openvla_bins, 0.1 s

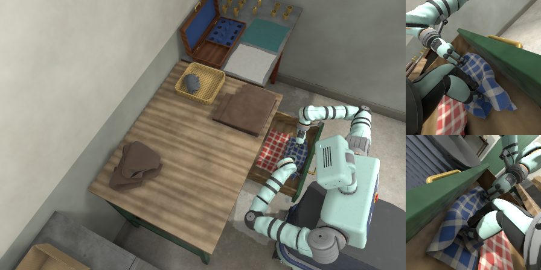R 526 64 1600, 10 55 83, -45 77 -46, 0, tips 12 23 104, 17 35 103, 3 36 104. L 469 163 1546, 13 50 86, -44 80 -40, 0, tips 12 -26 105, 18 -37 103, 3 -38 105. Base. Camera 2148, -5 -50 -86

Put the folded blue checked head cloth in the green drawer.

128 131 130 128 129 128 0 128 128 128 128 128 128 128 128 128 128 131 130 128 128 128 0 128 128 128 128 128 128 128 128 128 128 128 128
